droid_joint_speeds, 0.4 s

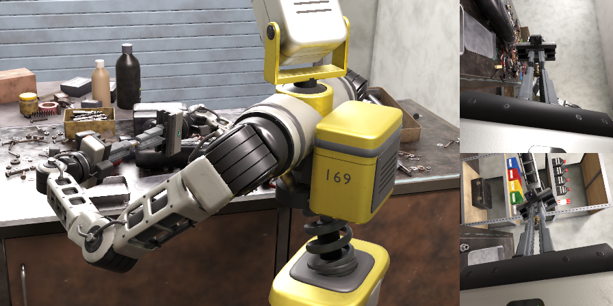R joints 23 23 -6 85 -69 79 -168, 488 -120 1015, 14 99 0, -8 1 100, 10. L joints 45 12 -40 64 -58 69 168, 497 -67 1015, -15 -99 0, -33 5 94, 12. Torso joints 442. Camera -402 1095 1619, 44 -81 -39, -87 -48 3

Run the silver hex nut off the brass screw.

[-0.01, 0.00, 0.00, 0.01, 0.00, -0.01, 0.00, 0.77, 0.00, 0.00, 0.00, 0.00, 0.00, 0.00, 0.00, 1.00, 0.000]
